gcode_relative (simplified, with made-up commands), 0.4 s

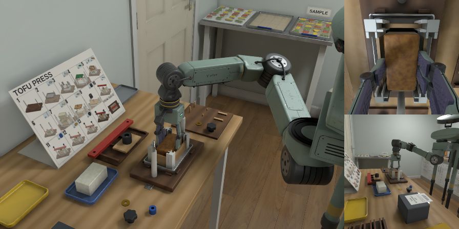R 660 -49 89, 0 0 -100, 100 1 0, 51. Base. Camera 234 796 802, 37 -76 -54, -89 -45 1

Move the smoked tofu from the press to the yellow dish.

G91 G1 X0.0 Y0.0 Z0.0 A0.0 B0.0 C0.0 S43.1
